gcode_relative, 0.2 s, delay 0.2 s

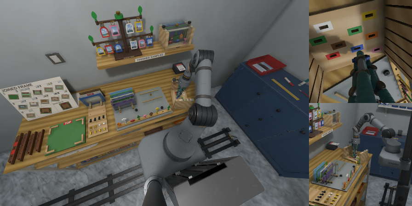R 486 -268 68, -10 21 -97, -97 -24 5, 11. Camera 6 145 863, 51 -18 -84, -34 -94 0

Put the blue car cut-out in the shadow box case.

G91 G1 X-0.3 Y0.7 Z-0.7 A0.0 B0.0 C0.0 S0.0
